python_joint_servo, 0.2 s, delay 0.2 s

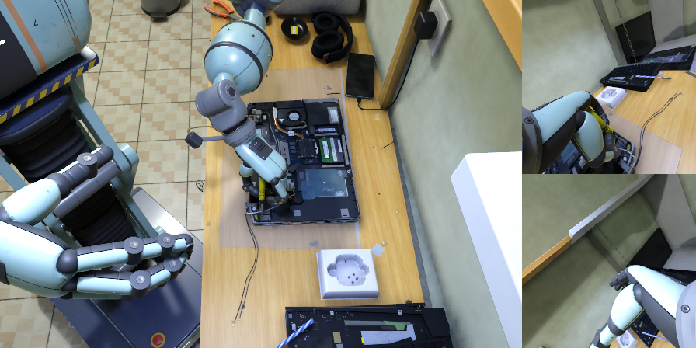R joints 63 36 -30 126 -118 72 -74, 506 -37 492, 7 94 -32, 99 -10 -8, 96, tips 15 -12 123, 21 106 124, 4 106 125, -13 107 122. L joints 21 60 -51 138 10 -76 84, 431 220 77, 15 -14 -98, -97 -21 -12, 6, tips 18 -32 106, 18 -62 107, 7 -44 73, -10 -40 65. Torso joints 487. Camera 707 -103 814, -36 41 -84, 74 67 1
right.servo_j([1.102, 0.630, -0.519, 2.207, -2.059, 1.253, -1.291])
right.gripper.move(0.096)
right.move_thumb(0.015, -0.012, 0.123)
right.move_index(0.021, 0.106, 0.124)
right.move_middle(0.004, 0.106, 0.125)
right.move_ring(-0.013, 0.107, 0.122)
left.servo_j([0.366, 1.051, -0.894, 2.404, 0.172, -1.327, 1.458])
left.gripper.move(0.006)
left.move_thumb(0.018, -0.032, 0.106)
left.move_index(0.018, -0.062, 0.107)
left.move_middle(0.007, -0.044, 0.073)
left.move_ring(-0.010, -0.040, 0.065)
torso.move(0.487)

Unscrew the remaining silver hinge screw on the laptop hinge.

right.servo_j([1.103, 0.630, -0.520, 2.207, -2.061, 1.253, -1.290])
left.servo_j([0.484, 1.246, -0.947, 2.246, 0.679, -0.702, 0.802])
left.move_thumb(0.018, -0.032, 0.107)
left.move_index(0.019, -0.062, 0.107)
left.move_middle(0.007, -0.044, 0.074)
